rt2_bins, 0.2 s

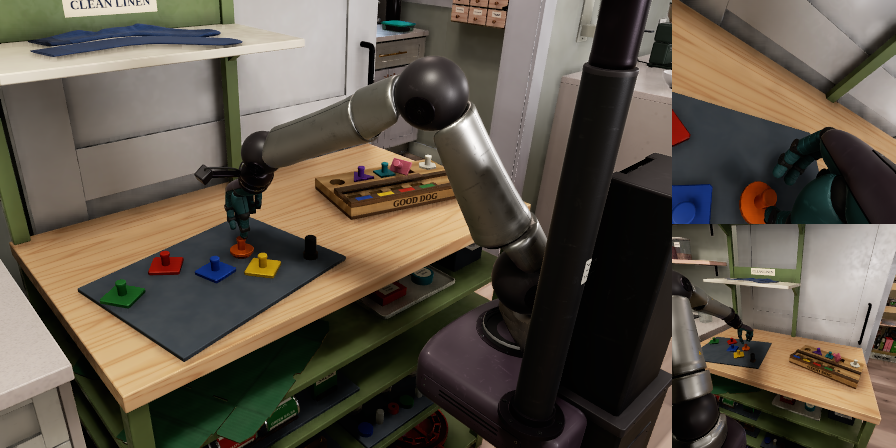R 604 202 74, 4 -1 -100, 96 -27 4, 29, tips 14 25 125, 24 69 125, 6 69 125, -10 40 66, -22 39 59. Base. Camera -322 758 625, 67 -59 -45, -66 -75 2

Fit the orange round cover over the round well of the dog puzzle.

0 127 127 123 128 128 128 179 128 128 128 128 128 128 128 128 128 128 128 128 128 128 128 128 128 128
